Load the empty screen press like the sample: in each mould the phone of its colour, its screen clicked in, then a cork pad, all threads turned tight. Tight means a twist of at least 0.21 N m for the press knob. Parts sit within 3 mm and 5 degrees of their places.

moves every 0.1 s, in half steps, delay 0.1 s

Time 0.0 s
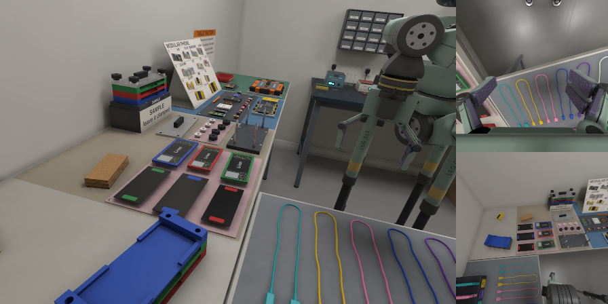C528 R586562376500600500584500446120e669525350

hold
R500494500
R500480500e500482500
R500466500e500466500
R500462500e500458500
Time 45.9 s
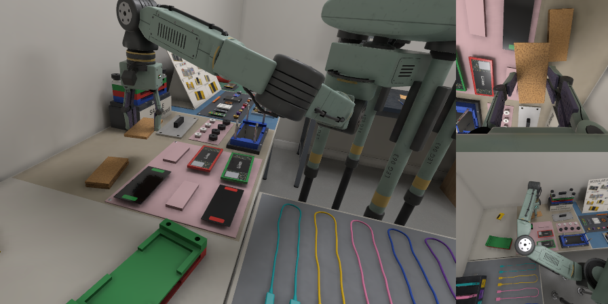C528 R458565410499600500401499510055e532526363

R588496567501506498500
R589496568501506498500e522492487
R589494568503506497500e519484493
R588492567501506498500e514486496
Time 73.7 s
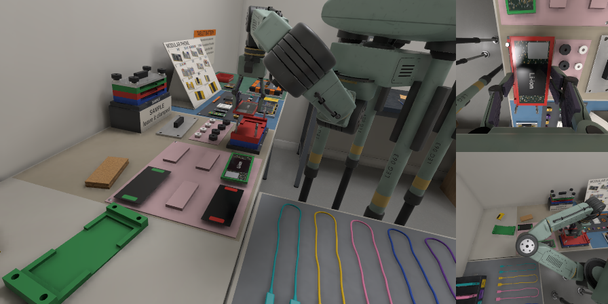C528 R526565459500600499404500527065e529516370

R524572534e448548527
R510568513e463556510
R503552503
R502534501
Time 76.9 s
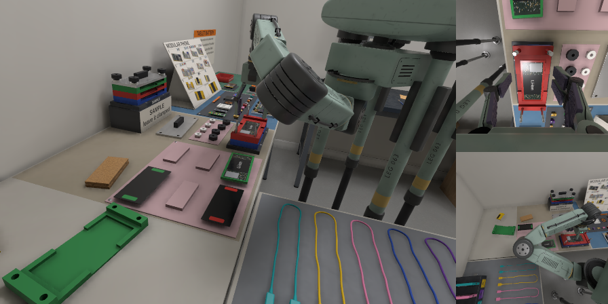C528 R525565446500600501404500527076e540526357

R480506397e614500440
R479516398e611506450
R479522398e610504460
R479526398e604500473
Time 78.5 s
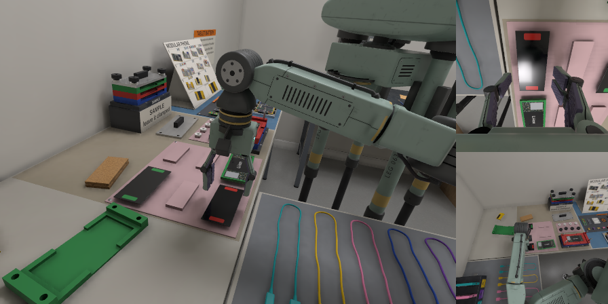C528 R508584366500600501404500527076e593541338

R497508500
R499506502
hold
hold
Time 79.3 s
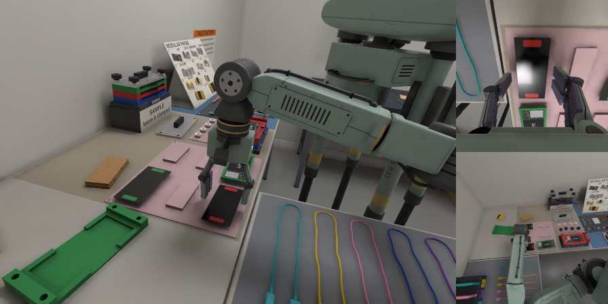C528 R508588366500600500404500527076e592543338

R500520500
R502510501
hold
R500500500
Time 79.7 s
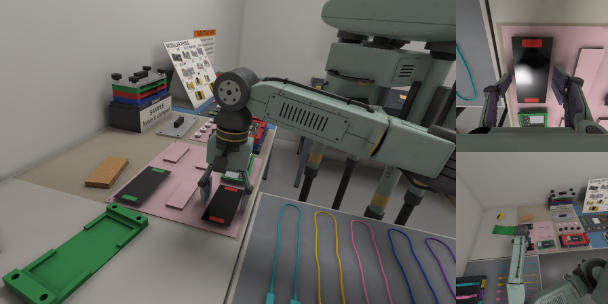C528 R508591366500600500404500527076e593543338

R500500500500502500483
hold
R500500500500500500500
hold
hold
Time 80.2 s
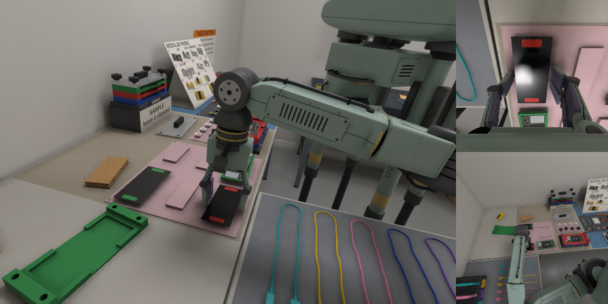C528 R508591366500600500404500528062e593543338

hold
hold
R500500500500500500495
hold
hold
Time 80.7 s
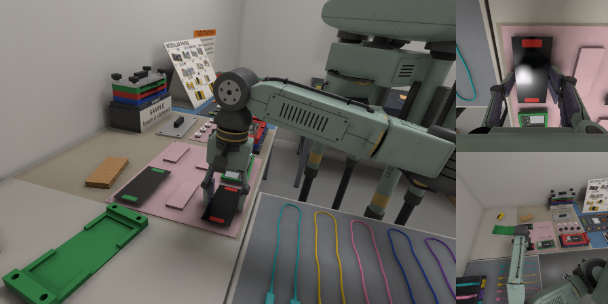C528 R508591366500600500404500527062e593543338

hold
hold
R500478500
R500452500e496470505
R500422503e501426514
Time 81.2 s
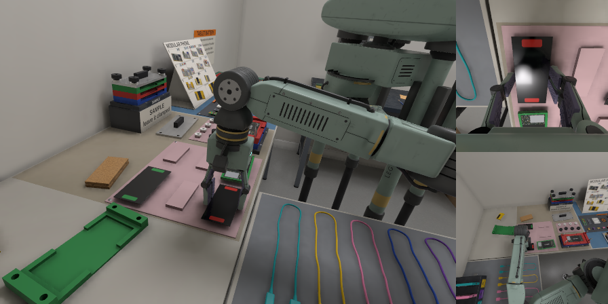C528 R508588366500600500404500527062e593540338

R502404510e500416518
R508414541e497434516
R514444573e490458512
R519466598e484466510
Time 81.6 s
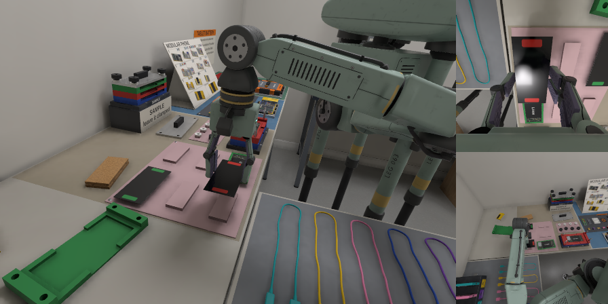C528 R509570372500600500404500527062e592526342

R523478606e478468510
R523486606e468480507
R522488608e458484506
R523488609e456474512
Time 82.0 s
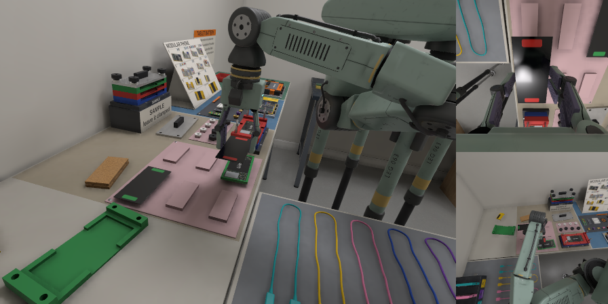C528 R514566393500600499404500528062e586521344

R523488612e449466517
R525488610e435480515
R523490609e415496514
R522492610e397504520
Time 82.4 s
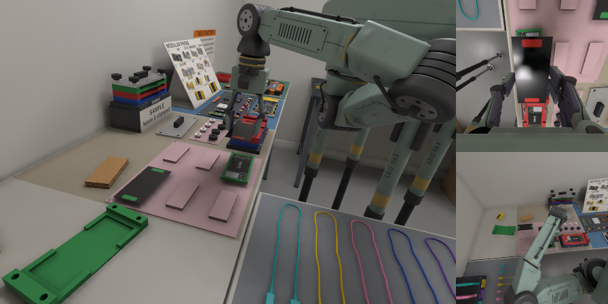C528 R519563416500600499404500527062e572515347

R523496612e390500530
R522498610e386500542
R523500612e380500555
R523502612e372508567
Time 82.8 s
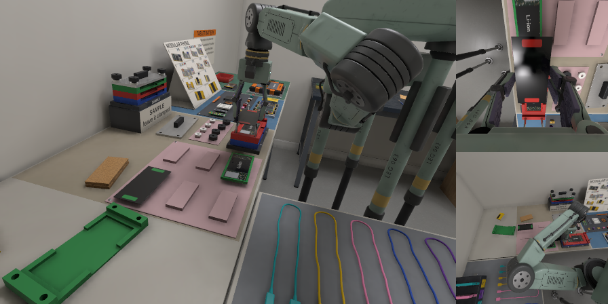C528 R524562439500600499404500527062e549514357

R522506608e379510578
R519530592e393524574
R515556575e417526561
R509570545e452524535
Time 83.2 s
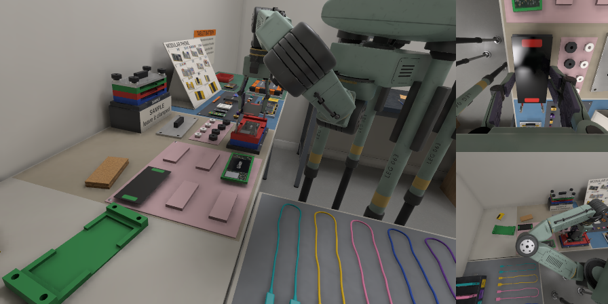C528 R529566460500600499404500528062e527517372

R503568518e478522510
R500554503e493518496
R500540500
R500520500
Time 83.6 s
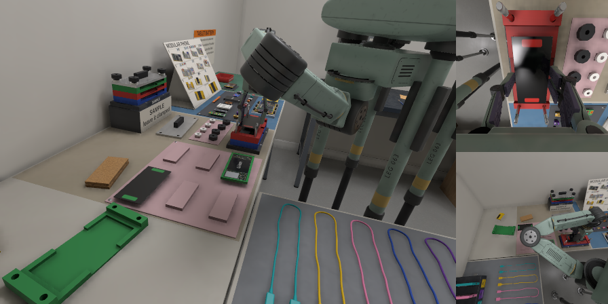C528 R530579464500600500404500527062e523521374

hold
hold
R500504500
R500508500
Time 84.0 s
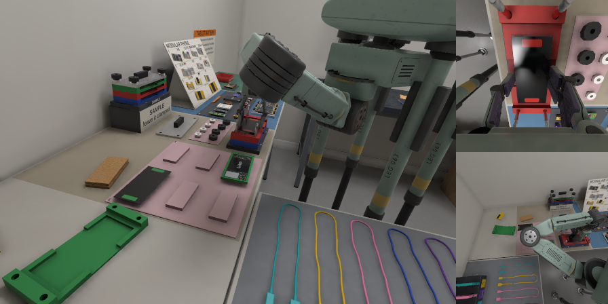C528 R529580464500600500404500527062e523521374

R500508500
R498506499
hold
hold
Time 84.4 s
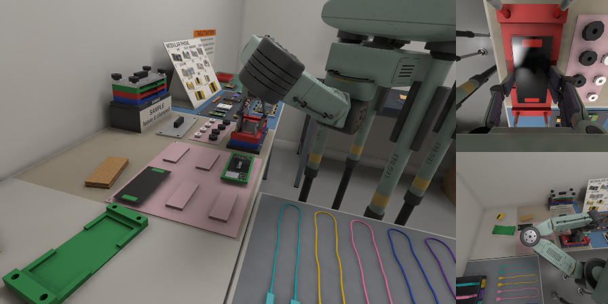C528 R529582464500600500404500527062e523522374

R500500500500500500510
R500500500500500500507
hold
hold
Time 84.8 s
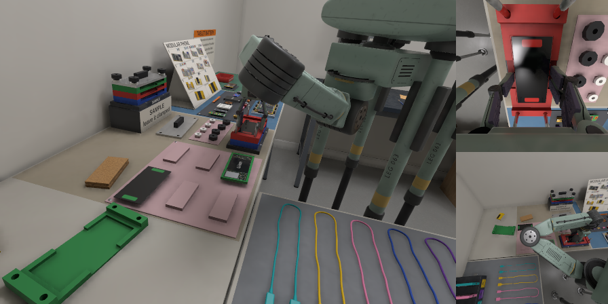C528 R529582464500600500404500527069e523522374

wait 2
R501492498
R501486498500500500467
R501488498
R500494500
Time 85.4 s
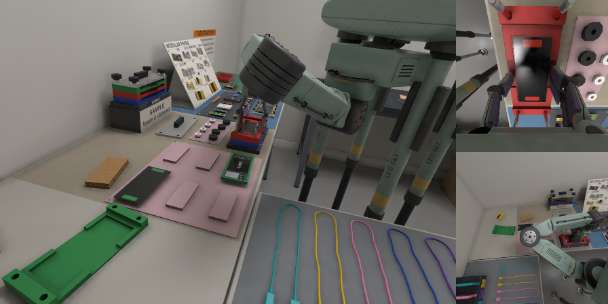C528 R530580464500600500404500527063e524522373

hold
R500500500
R500502500
R500504500
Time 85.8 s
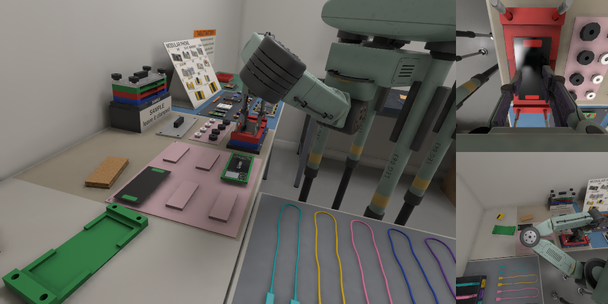C528 R530580464500600500404500527036e523521373

R500506500
R500508500
R500512500
R500514500
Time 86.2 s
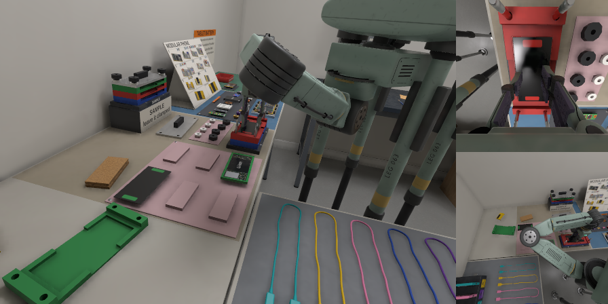C528 R530581464500600500404500527036e523522374

R500520500
R500524500
R498528499
R498530499
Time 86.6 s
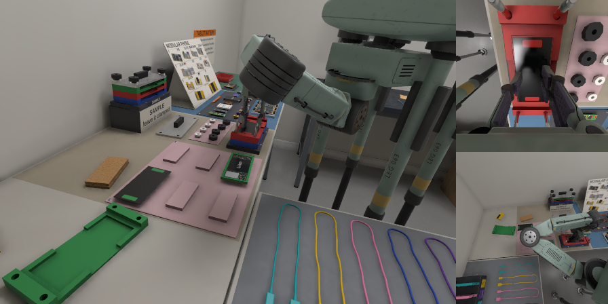C528 R530581464500600500404500527036e523522373

hold
R500530500
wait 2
R498506499500500500504
R495482496500498500533e510490495
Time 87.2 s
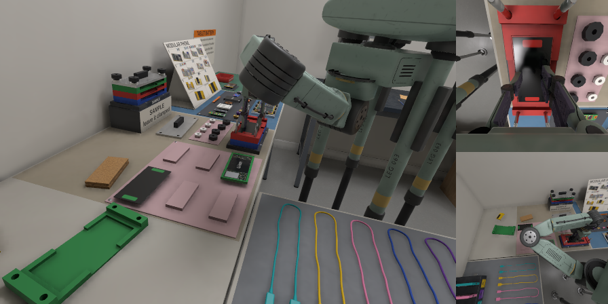C528 R530581464500600500404500527037e523522374

R474452481e521490481
R451428461500496500500e532494469
R433432449e534504463
R421444441498494499500e531508463
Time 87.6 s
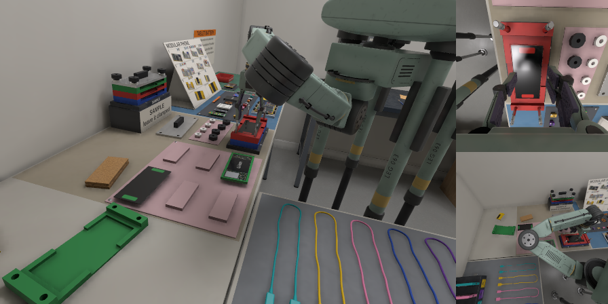C528 R523571458500600500403500525065e529522368

R417464437498494499500e523516470
R412482433500494500500e522520471
R409498431499494502500e518524473
R409508431499494502500e524506478
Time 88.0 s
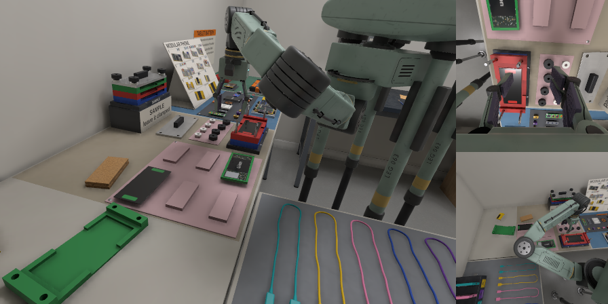C528 R505564445501600501402501521070e533526362

R408516429499494502500e527492484
R409520428499494502500e519498487
R411524432499494502500e502516491
R409528431499492502500e494524495
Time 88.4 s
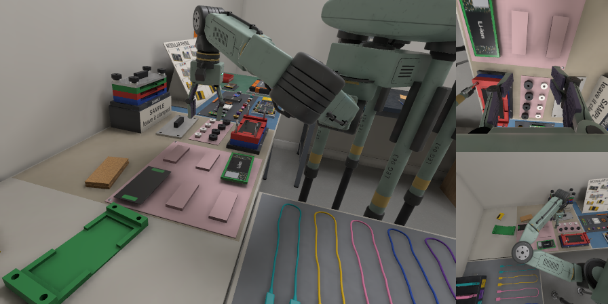C528 R486567431501600500401501517070e536527359

R411528432499494502500e490522499
R409526431499494502500e486518504
R409526431500494503500e481520507
R409526434499494504500e477520512
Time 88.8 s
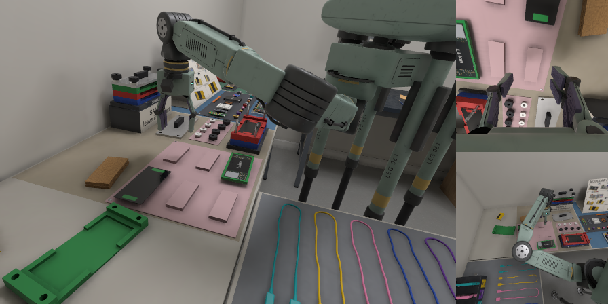C528 R467573417501600500401501512070e533531360

R409526434497494503500e472516518
R409526434499494502500e466516524
R409528431499494502500e463516529
R412528433499494502500e460518534
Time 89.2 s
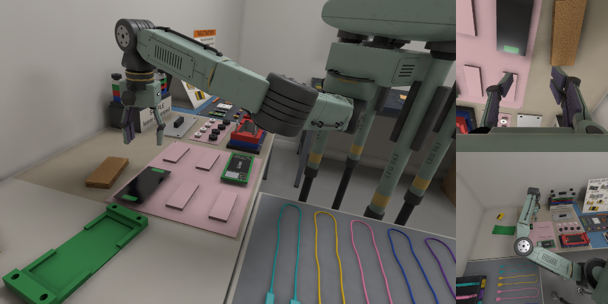C528 R448578403501600501400501508070e526535365

R424526444497494503500e463512534
R441524458
R465520476
R484518491500498503500
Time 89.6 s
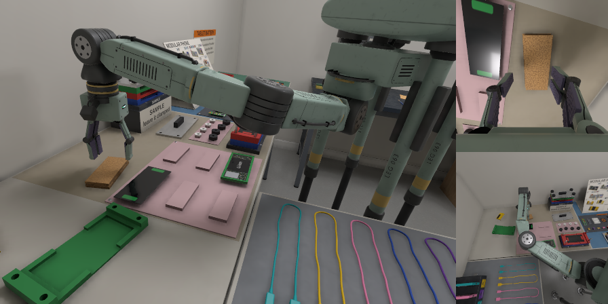C528 R434583392501600500400501505070e520538371

R496512499
R499506502499500502500
R500502500
hold
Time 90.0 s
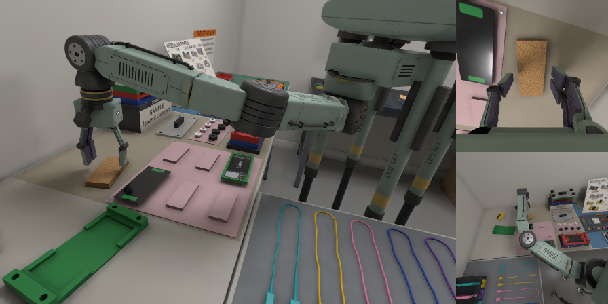C528 R433585392500600500400500504070e520539371

hold
hold
R500512500
R503524500
R503528500
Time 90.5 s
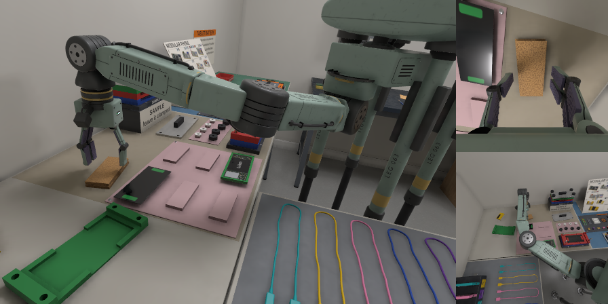C528 R433587391500600500400500504070e520540370

R501522498
R500512500
hold
hold
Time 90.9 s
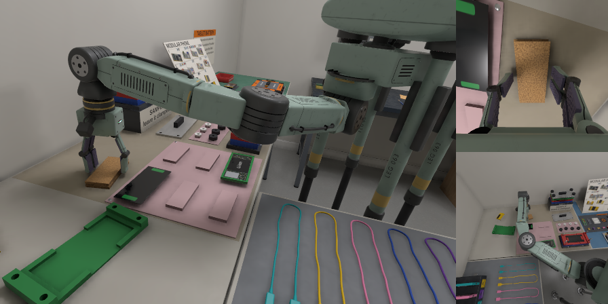C528 R433591391500600500400500504070e520542369

R500500500500500500482
hold
hold
hold
hold
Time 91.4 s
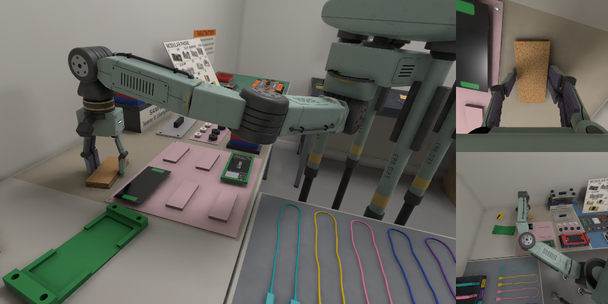C528 R433591391500600500400500504055e520542369

hold
hold
hold
R500476500
R500448500e498470509
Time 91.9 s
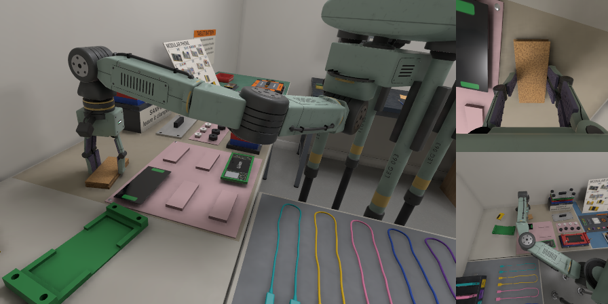C528 R433589391500600500400500504055e520541369

R503416503e498452514
R511402509e501448514
R538416530500502500500e519458493
R565446550500506500500e535472472
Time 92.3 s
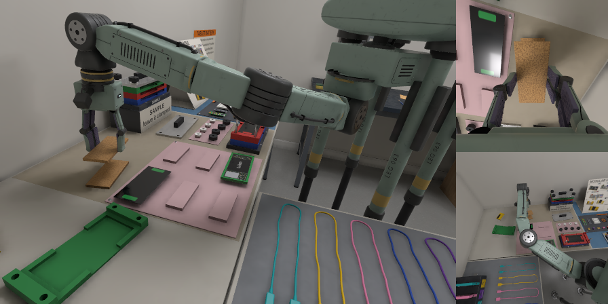C528 R437571394500600500400500505055e522531371

R585472564501506498500e544484461
R592486571501506498500e542490463
R594492572501506498500e537492469
R591492569503506497500e531492476
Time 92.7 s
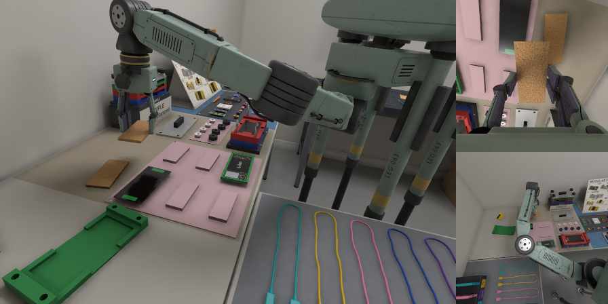C528 R455567408499600499400499509055e531528363

R591492572503508497500e526492482
R593492573501508498500e522490487
R594492572501506498500e518488491
R594492572501506498500e514486496
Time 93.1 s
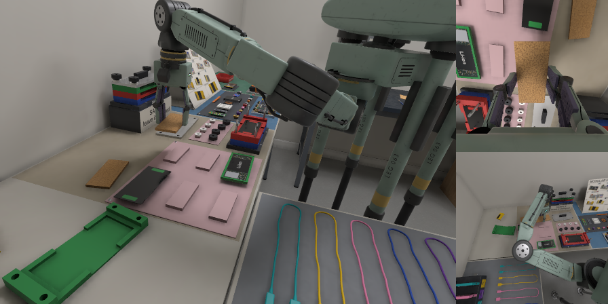C528 R474565422499600500401499514055e536526359

R592492571500506497500e508486499
R594492572500506497500e503484505
R591492572503506497500e501482508
R593492573503508497500e495480512
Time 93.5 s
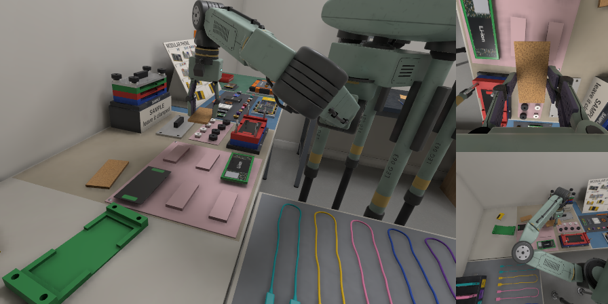C528 R494563437499600499402499519055e537522360

R589494571501508498500e490478518
R592496571501506498500e488474524
R594500572501506498500e483472530
R594504572501506498500e463490537
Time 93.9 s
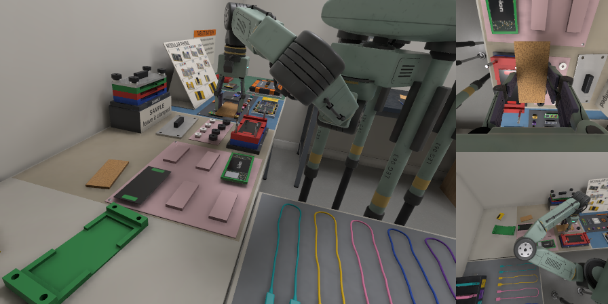C528 R513562451499600499403499524055e535516365

R586524568501506498500e449510541
R576544559503506497500e449516541
R550562540e448540530
R523568519501502498500e459550515
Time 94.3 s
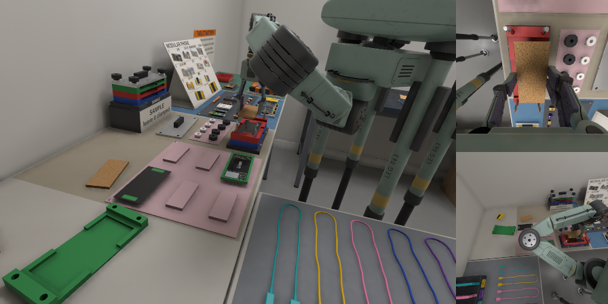C528 R528570463500600499404500527055e525519373

R508558506e475542505
R503540503e490520499
R502520501
hold
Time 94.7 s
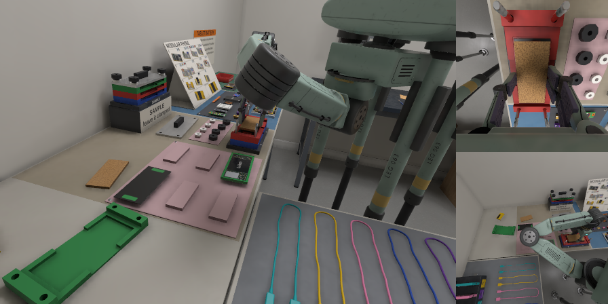C528 R530579464500600500404500528055e521525374

hold
hold
R500504500
R500508500
R500510500
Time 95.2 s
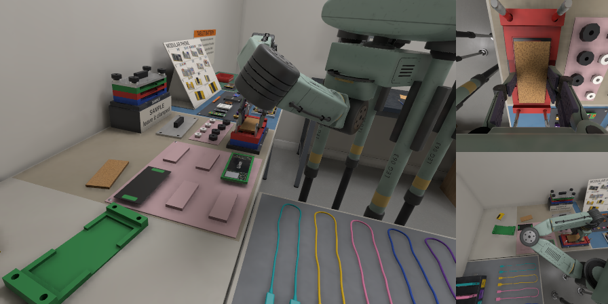C528 R529580464500600500404500528055e521525374

R500508500
hold
hold
R500502500500500500511
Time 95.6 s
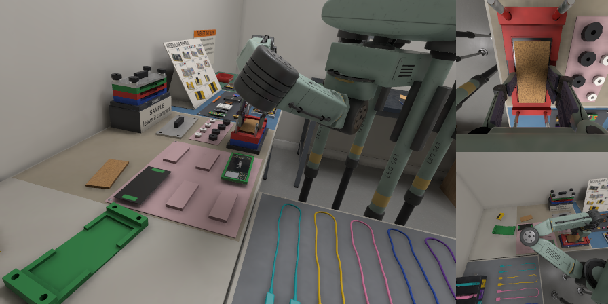C528 R529581464500600500404500528055e521526374

hold
hold
hold
hold
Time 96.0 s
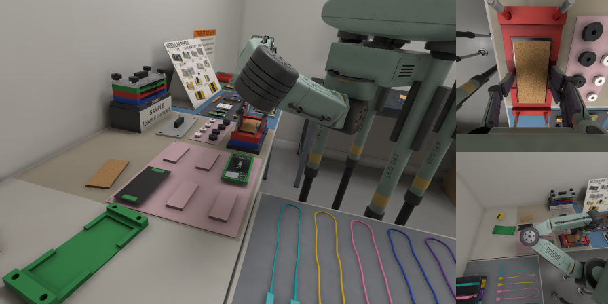C528 R529581464500600500404500528066e521526374

hold
R498478496500500500538
R493454489
R480436468
R465432442500502500500
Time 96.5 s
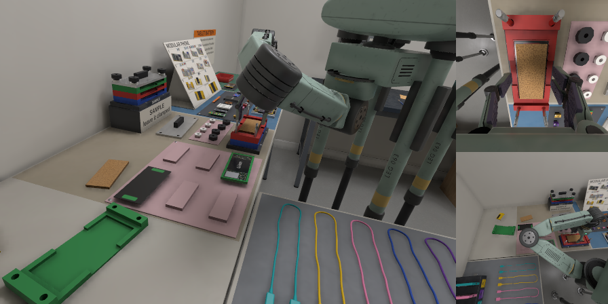C528 R527573461500600500404500528082e524525371

R455442423500504500500e555512442
R449456415e573494439
R447474408498504499500e576498441
R444492405e577498447
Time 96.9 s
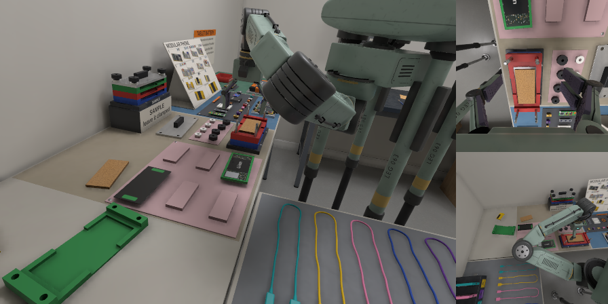C528 R517563443500600501405500530104e537526358

R441506403499504502500e581492454
R444512405499504502500e574494463
R445516404e557508470
R444518405499504502500e553500477
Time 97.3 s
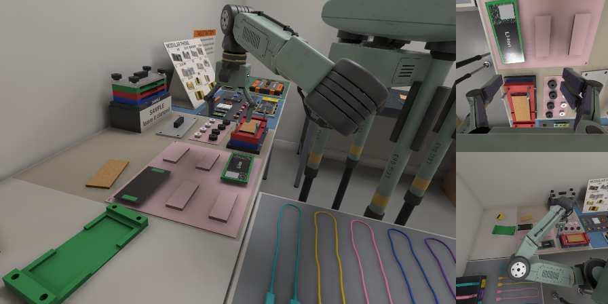C528 R505565423501600501405500532104e552527349

R444518405e544502482
R443518404499504502500e529516485
R443520407e525506489
R441520403499504502500e522492495
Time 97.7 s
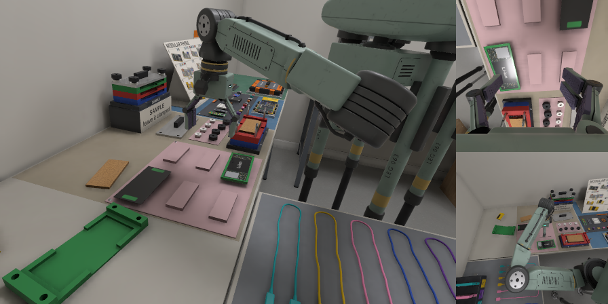C528 R493569403501600501406500535104e560528346

R444518405e514498496
R444518405499504502500e498516496
R444518405e493520496
R443518407497504500500e484518500
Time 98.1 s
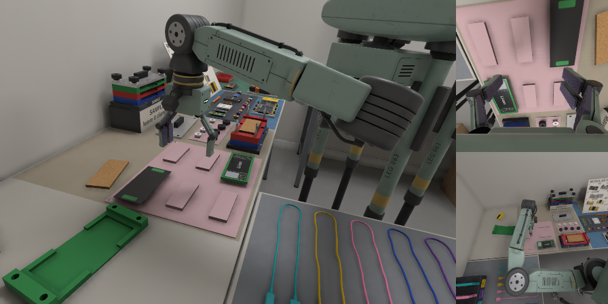C528 R481573383501600501407500538104e561530345

R443518407e479516503
R441520405499504502500e475516505
R441520405497504503500e471514507
R441520405497504503500e465514510
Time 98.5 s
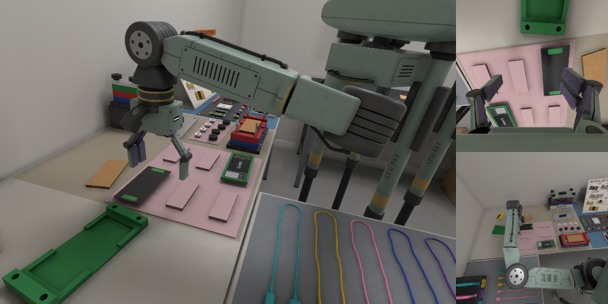C528 R469576363501600501408500540104e555534346

R443518407e459512515
R443518407499504502500e451508521
R441518408
R441518408497504503500
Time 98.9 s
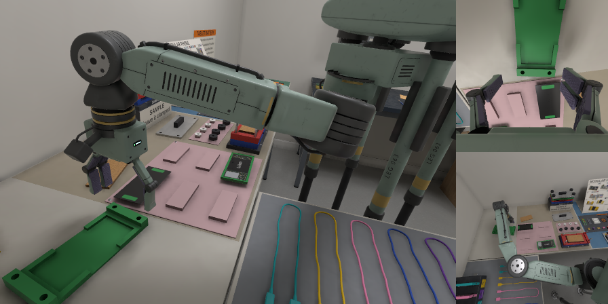C528 R457580343501600501409500542104e545536350

R451520422
R463522442496502502500
R478518468
R488514487
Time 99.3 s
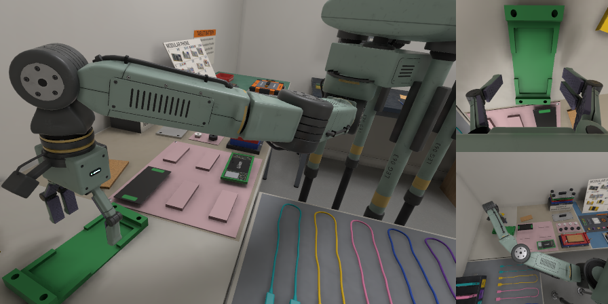C528 R449584330500600501410500544104e534539357

R494510498
R496506502
R499504502500500500500
hold
